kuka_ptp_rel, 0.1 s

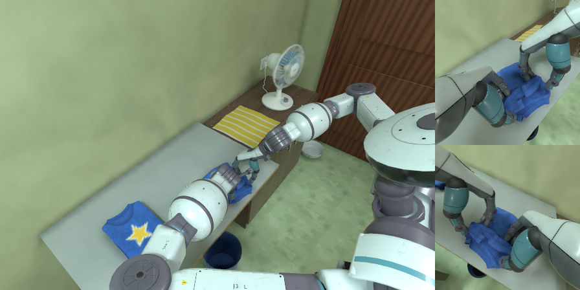R joints 96 68 -85 133 -134 62 -102, 580 -184 56, -9 22 -97, 100 1 -9, 45, tips 21 25 153, 30 91 155, 6 91 154. L joints 118 35 -108 119 55 -51 75, 605 -70 57, -19 -15 -97, -88 46 10, 46, tips 22 -25 153, 30 -91 155, 6 -91 154. Torso joints 436. Camera 267 518 970, 40 -61 -69, -84 -54 0

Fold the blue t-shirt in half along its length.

R: PTP_REL {A1 0.01, A2 0.09, A3 0.07, A4 0.24, A5 0.35, A6 0.17, A7 0.04}
R: GRIP(45.3)
L: PTP_REL {A1 0.17, A2 -0.12, A3 -0.05, A4 -0.03, A5 0.93, A6 -0.22, A7 -0.30}
